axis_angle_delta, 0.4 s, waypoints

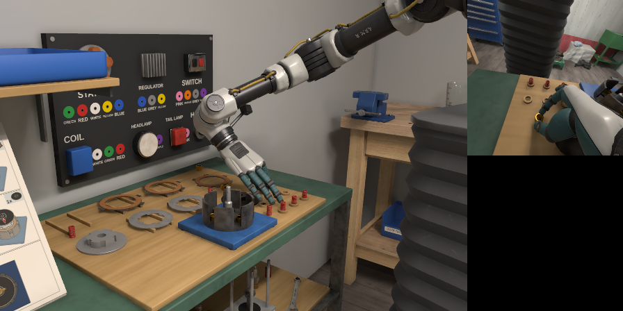R 170 -501 29, -39 2 -92, 5 100 0, 53, tips 20 31 125, 21 60 126, 4 139 114, -16 134 108, -35 118 91. Base. Camera 843 270 405, -58 -77 -27, -80 60 1

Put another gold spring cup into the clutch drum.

position: 0.1 0.1 1.9; gripper: 3.8; thumb: 0.1 0.5 -0.1; index: 0.0 -0.4 -0.1; middle: 0.0 0.0 0.0; ring: 0.0 0.0 0.0; little: 0.0 0.0 0.0
base: 0.0 0.0 0.0
